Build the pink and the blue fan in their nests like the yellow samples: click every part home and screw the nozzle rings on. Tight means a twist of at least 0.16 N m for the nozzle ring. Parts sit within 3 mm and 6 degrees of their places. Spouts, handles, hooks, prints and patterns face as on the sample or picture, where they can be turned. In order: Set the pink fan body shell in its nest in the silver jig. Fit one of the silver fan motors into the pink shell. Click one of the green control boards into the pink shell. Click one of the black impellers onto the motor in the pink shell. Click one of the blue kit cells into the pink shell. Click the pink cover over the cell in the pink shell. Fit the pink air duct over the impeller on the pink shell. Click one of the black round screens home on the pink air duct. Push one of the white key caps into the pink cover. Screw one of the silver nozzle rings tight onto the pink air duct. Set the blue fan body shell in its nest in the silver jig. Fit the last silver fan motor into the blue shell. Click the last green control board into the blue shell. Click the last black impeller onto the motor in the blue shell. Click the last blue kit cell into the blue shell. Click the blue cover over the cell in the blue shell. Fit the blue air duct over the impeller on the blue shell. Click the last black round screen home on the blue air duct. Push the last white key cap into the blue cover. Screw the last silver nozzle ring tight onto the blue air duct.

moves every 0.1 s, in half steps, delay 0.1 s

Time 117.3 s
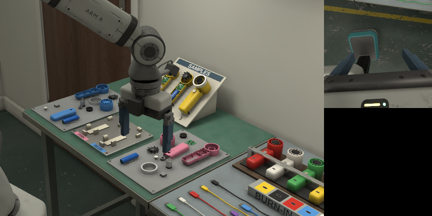C527 R493659516501600500580499440110e414554500

hold
B500500503
B502500510
B504500521
R500500503 B505500535
B507500549
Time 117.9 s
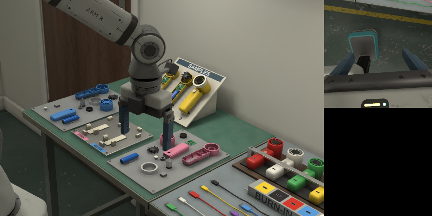C527 R493659518501600500581499441110e414554501

B508501561
R499500502 B510501573
B512501584
R499500502 B513501594
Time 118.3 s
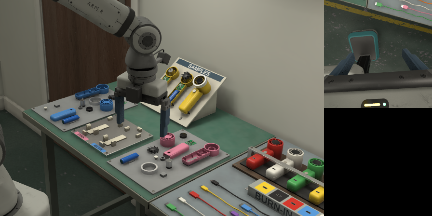C527 R490659535501600500588499452110e414554506

B513502599
B514502607
B515504612
R498500503500498500500 B516504615
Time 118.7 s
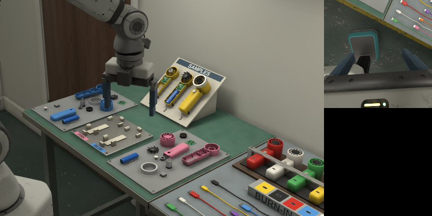C527 R480659559500600500596500472110e413554514

B513502614
B513504613
B516509603
B514505592
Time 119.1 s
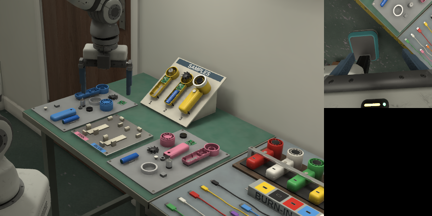C527 R461659585500600500600500500110e408554524

B511503586
R513500492 B512509574
R488500506 B510509561
B506506554
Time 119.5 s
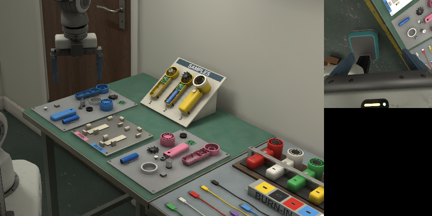C527 R440659603501600500598499521110e402554532

R516498491502502501500 B506508545
B505510533
B502509525
B500509516
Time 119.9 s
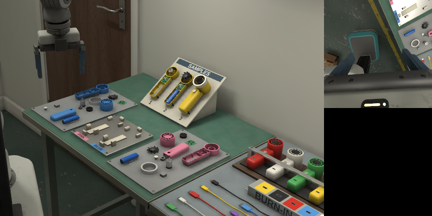C527 R429659611501600500595499532110e398554535

R504500498 B500510504
B507510493
B516510481
B526508460
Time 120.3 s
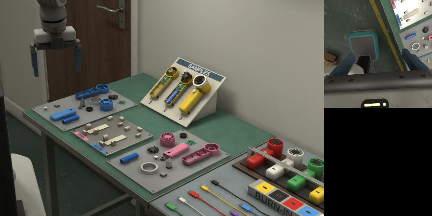C527 R426658613501600501594499534110e397554538

R500502503 B533506442
B539504426
R502500501 B544502415
R502500501 B547500407
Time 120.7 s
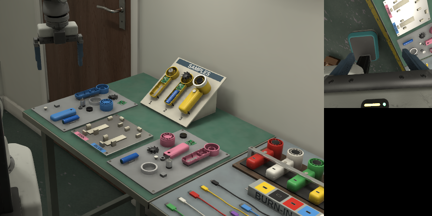C527 R427659625501600501595499530110e393554551

B547499405
B545497407
R501498498500502500500 B541495413
B536494425
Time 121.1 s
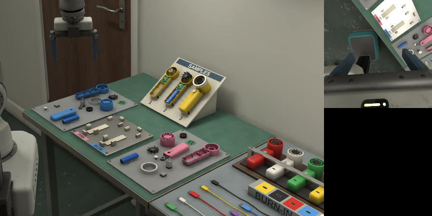C527 R438659639501600500599499513110e392554570

B527493439
R498500496 B519492458
R497500498500498500500 B509490479
hold
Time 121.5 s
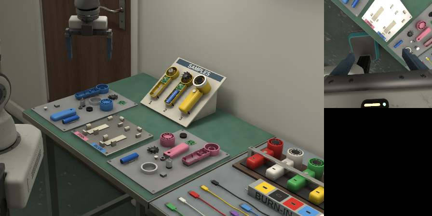C527 R447659642501600500600499500110e393554582

hold
R498498499
hold
hold
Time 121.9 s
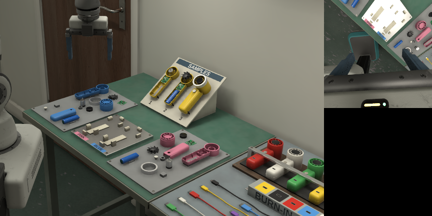C527 R447659643501600500600499500110e394554582

hold
R511506498500502500500 B500500500
R524516497500506500460
R545530492502512501460
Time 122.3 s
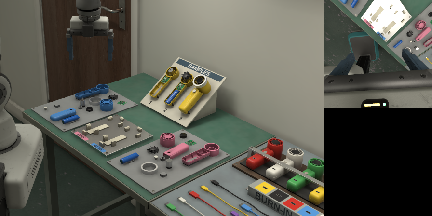C527 R448660642501600500600499499110e394554582

R564542489500518500460
R580554487500522500460
R588560486500524500460
R590562482501524498467
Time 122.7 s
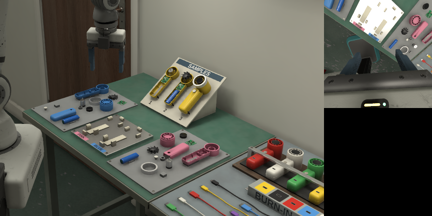C527 R462669640500600500599500486075e403556589

R590562482500524497500
R592562484500524497500
R592564484500524500500
R592564484500524500500
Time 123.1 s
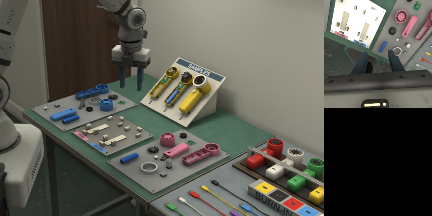C527 R482683636500600500595500468046e420563596

R591564485500524497500
R589564484500524497500
R589564484500524500500
R589564484500524500500
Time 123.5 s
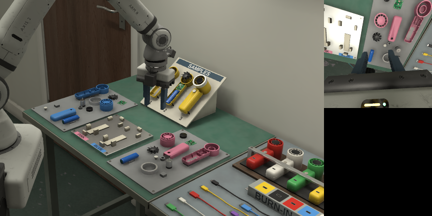C527 R498695633500600500589500454046e438573601

R588566486501524498500
R588566486500524497500
R588566486500522497500
R586568485500522500500
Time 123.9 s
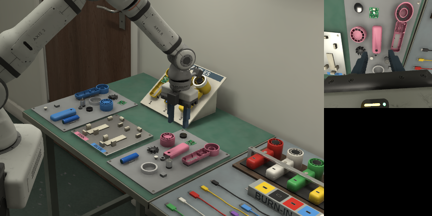C527 R520710629500600500578500437046e454587602

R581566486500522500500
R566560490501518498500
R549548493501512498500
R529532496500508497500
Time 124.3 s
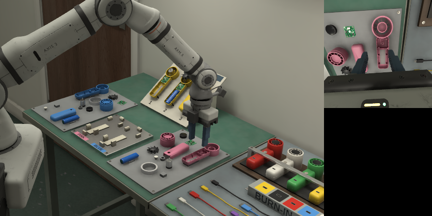C527 R535724626500600500568500427046e467604602

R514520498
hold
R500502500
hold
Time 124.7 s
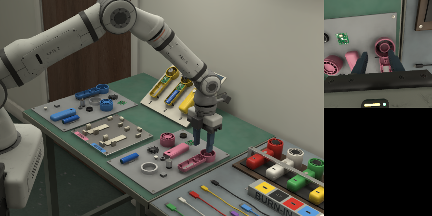C527 R538727626501600500567499425046e470610602

hold
R495498489
R492496477
R486496464502498501500
R484498457500496500500
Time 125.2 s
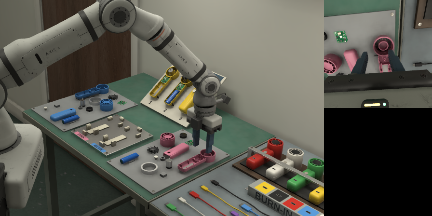C527 R537727624501600500567499425046e470608601

R488500465500496500500
R492502480
R497502491
hold
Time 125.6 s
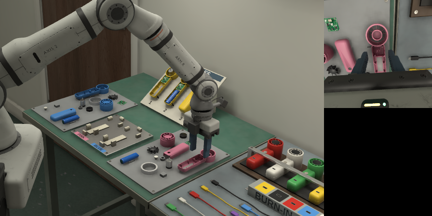C527 R535727617501600501568500427046e469605597

hold
R502500501
R502502501
R500510500
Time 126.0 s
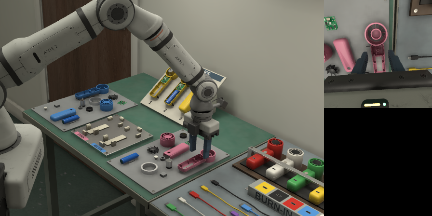C527 R535728616501600500568500427046e469605597

R500520500
R500530500
R500534500
R500524500
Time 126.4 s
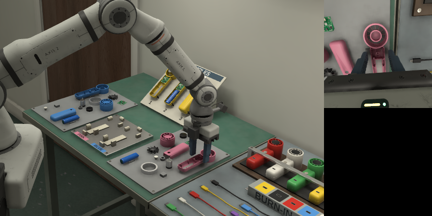C527 R535732616501600500568500427046e471608597

R500510500
hold
R500500500500500500482
R500500500
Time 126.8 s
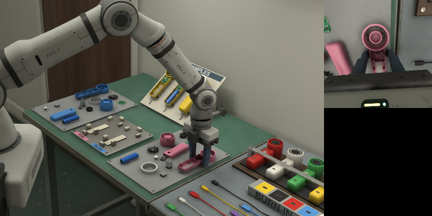C527 R535735616501600500568500427046e472610598

hold
hold
hold
hold
R500500500500500500495
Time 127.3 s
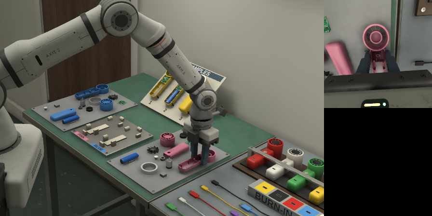C527 R535735616501600500568500427032e472610598

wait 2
R500478500
R496456502
R486438510
R469434520
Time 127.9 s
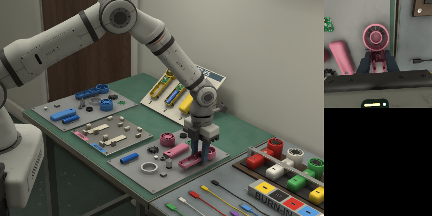C527 R535730617501600500568500427032e470607597

R445442537
R423456551
R409472561
R407484564
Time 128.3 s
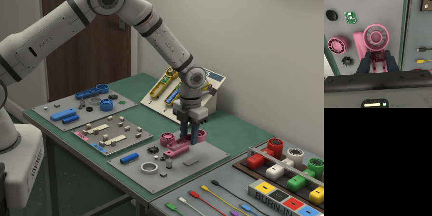C527 R526720622501600500568500427032e461595601

R405494563499502502500
R405498563
R404502565
R404506565
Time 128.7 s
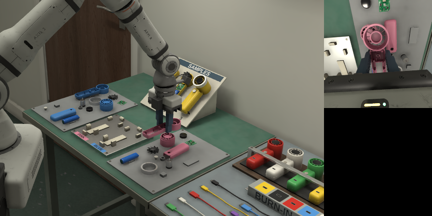C527 R506717636501600500568499426032e451587609

R405512563502502501500
R405514563
R405516563
R407518564
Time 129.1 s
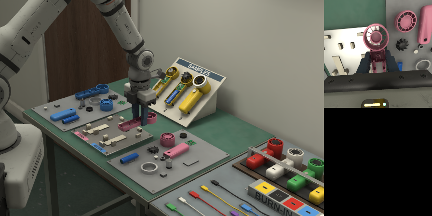C527 R484719651501600500567500426032e442584618

R408520562
R411522558
R424522549500502500500
R441522539
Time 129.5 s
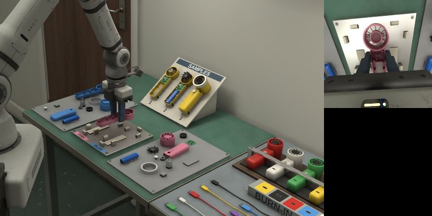C527 R464723665501600500567500426032e433585628

R463518525
R481512513502500501500
R492506504
hold
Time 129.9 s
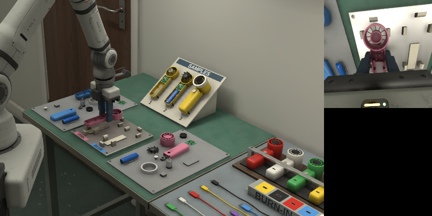C527 R455727671501600500566500425032e429587634

hold
hold
R502508501
R502518501
R502524501
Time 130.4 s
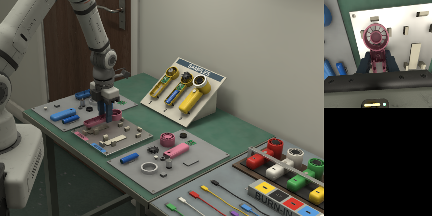C527 R455727671500600501566500425032e429588634

R500524500
R500518500
R500512500500500500511
hold
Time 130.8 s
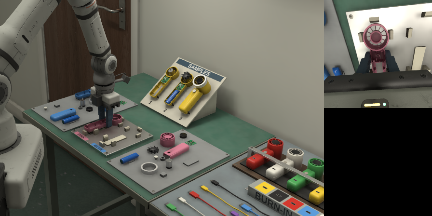C527 R455732671500600500566500425032e430591637

hold
hold
R500500500
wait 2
R500480500
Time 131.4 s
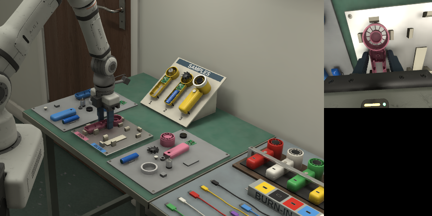C527 R455734671500600500566500425043e431592637

R501462498
R512450486
R525448471500500500489
R545454449
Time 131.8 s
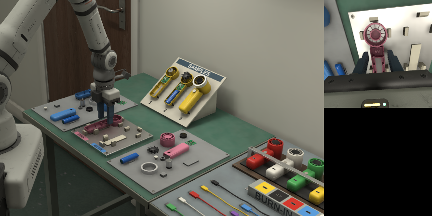C527 R456727670501600501566500425043e429587633

R562464431
R572476421
R576486419
R576494416
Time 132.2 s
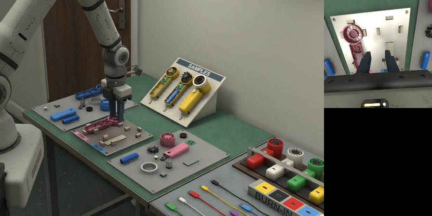C527 R468719657500600501566500425032e434581622

R577498417
R577500417
R576504419
R574506418
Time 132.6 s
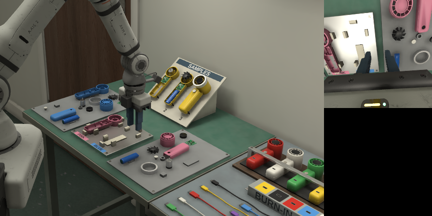C527 R484718639500600501566500425032e443581611

R574508418
R574512418
R572516421
R561516433
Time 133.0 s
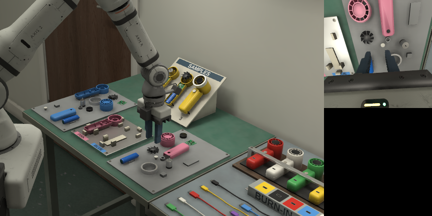C527 R500720622500600501566500425032e452584601

R548514448
R529514469
R516512484
hold
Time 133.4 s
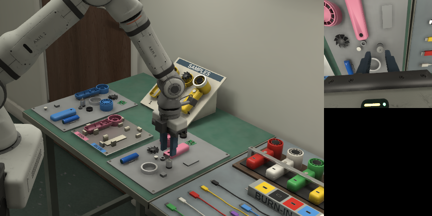C527 R510723610500600501566500425032e459589594

R501500498
hold
hold
R499510502
R499522502
